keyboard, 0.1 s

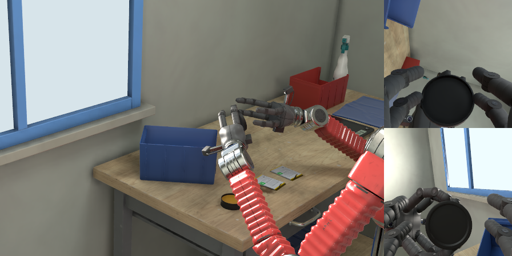R 201 643 1745, -89 -20 -40, -43 9 90, 96, tips 18 -56 147, 18 56 147, -18 56 147, -18 -56 147. L 155 674 1721, 1 -9 100, -34 -94 -8, 58, tips 18 37 147, 18 -37 147, -18 -41 147, -18 41 147. Camera 1773, 2 37 93, 100 -6 0

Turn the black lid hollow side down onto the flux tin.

R> a5 f2 s3 L> middle 0 1 0 ring 0 -1 -1
